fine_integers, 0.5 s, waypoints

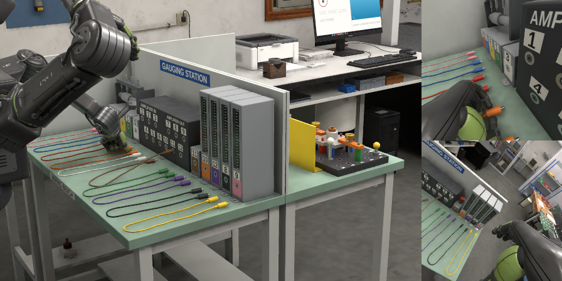R 301 -167 440, 0 0 -100, 100 0 0, 96, tips 15 -12 123, 21 106 124, 4 106 125, -13 107 122, -28 104 102. L 575 382 -4, 47 -1 -88, -5 -100 -2, 6, tips 17 -32 106, 18 -62 108, 6 -43 74, -10 -40 66, -22 -39 59. Base. Camera -267 -1538 710, 50 81 -31, 85 -53 -3
30122,-16681,44035,22217,22209,-10,9600,1496,-1204,12306,2111,10565,12424,395,10633,12532,-1254,10668,12163,-2815,10436,10223,57507,38207,-366,-30404,770,-7642,596,1740,-3177,10554,1825,-6233,10773,648,-4312,7408,-1020,-4032,6586,-2165,-3889,5947,0,0,0

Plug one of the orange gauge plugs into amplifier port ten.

30191,-16630,44023,22222,22203,-8,9600,1492,-1200,12307,2112,10562,12425,393,10631,12533,-1256,10666,12164,-2816,10434,10224,57481,38232,-506,-30439,569,-7591,0,1777,-3474,10519,1907,-5765,10621,647,-4319,7427,-1031,-4045,6475,-2095,-3879,5939,-11,37,-1
